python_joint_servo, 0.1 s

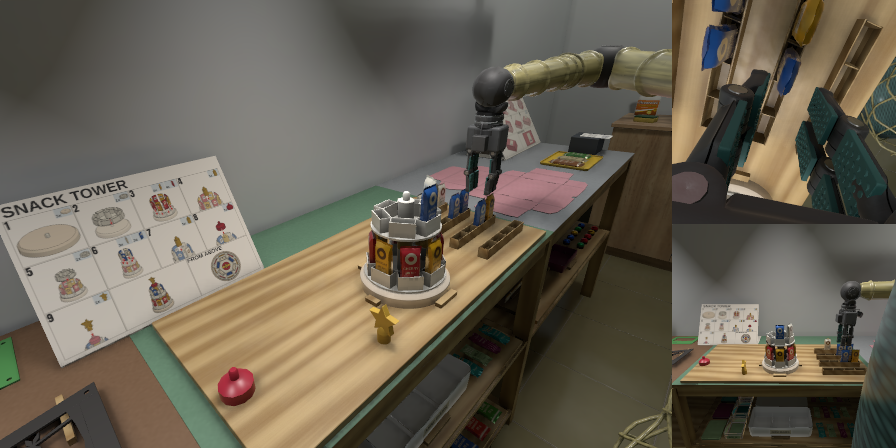R joints 131 85 50 130 -87 -88 -12, 516 -432 934, 0 0 -100, -83 56 0, 34. Torso joints 600. Base. Camera 734 479 1246, 16 -89 -42, -99 -15 -5
arm.servo_j([2.285, 1.475, 0.865, 2.261, -1.516, -1.534, -0.216])
arm.gripper.move(0.034)
torso.move(0.600)
base.move(0.000, 0.000, 0.000)

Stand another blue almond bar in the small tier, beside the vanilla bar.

arm.servo_j([2.278, 1.511, 0.849, 2.267, -1.551, -1.540, -0.178])
